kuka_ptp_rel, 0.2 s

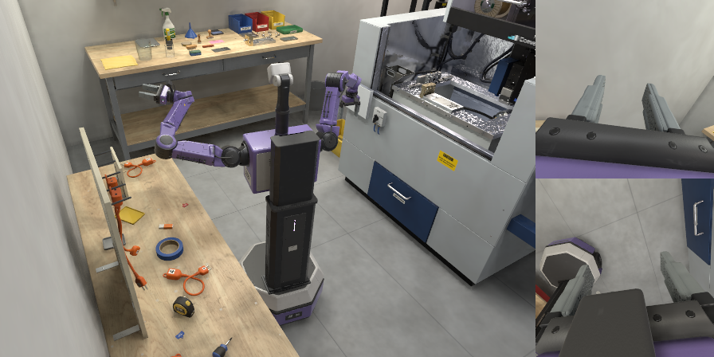R joints 156 14 -44 88 30 -78 -26, 415 -568 170, 0 0 -100, 0 -100 0, 94. L joints 153 77 47 111 -132 -121 -50, 491 571 433, 34 92 17, 90 -38 22, 52. Torso joints 588. Base. Camera -1444 593 1240, 76 -27 -59, -32 -95 2

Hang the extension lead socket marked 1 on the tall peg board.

L: PTP_REL {A1 -0.11, A2 -1.18, A3 -2.31, A4 -3.96, A5 7.61, A6 1.18, A7 12.63}
